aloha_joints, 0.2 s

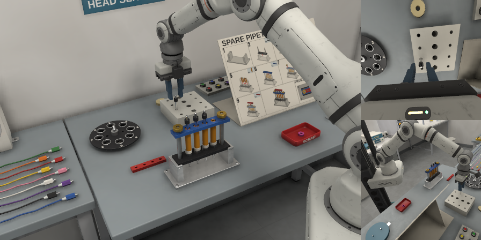R joints 35 50 70 0 60 12, 612 -381 108, 0 0 -100, -72 -69 0, 28. Torso joints 484. Base. Camera 234 622 665, 29 -80 -52, -95 -31 -6
[0.603, 0.872, 1.218, -0.003, 1.050, 0.207, 0.25, 0.484, 0.000, 0.000, 0.000]

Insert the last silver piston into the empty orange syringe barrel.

[0.603, 0.897, 1.231, -0.003, 1.012, 0.207, 0.25, 0.484, 0.000, 0.000, 0.000]
